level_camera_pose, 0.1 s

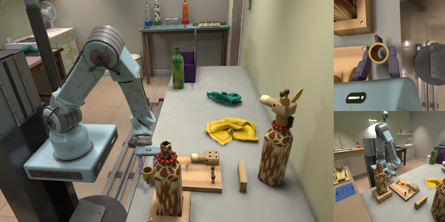R -123 602 649, -2 69 -73, -100 0 2, 38. Camera 666, -3 49 87, 100 6 0
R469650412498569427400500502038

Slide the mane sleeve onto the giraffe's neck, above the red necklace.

R471640409509569428401500488030
